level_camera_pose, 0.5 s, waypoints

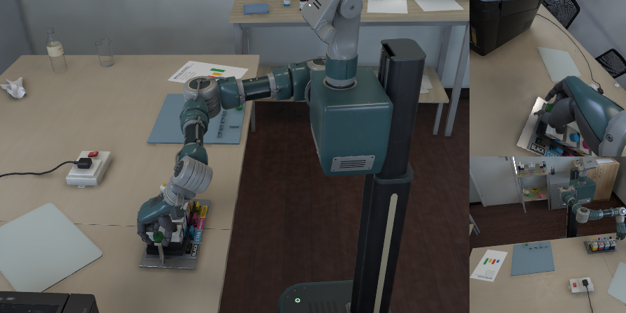R -237 907 955, 0 100 1, -99 0 10, 14, tips 19 28 124, 15 69 126, 6 43 74, -10 40 66, -21 39 60. Base. Camera 1768, -3 57 82, 100 5 0
R441727489500600501401500510014t500500500i500500500m500500500r500500500l500500500 B500500500

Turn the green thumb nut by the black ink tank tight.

R446727498500600500401500510017t497497500i500499500m500499500l500501499 B500500499
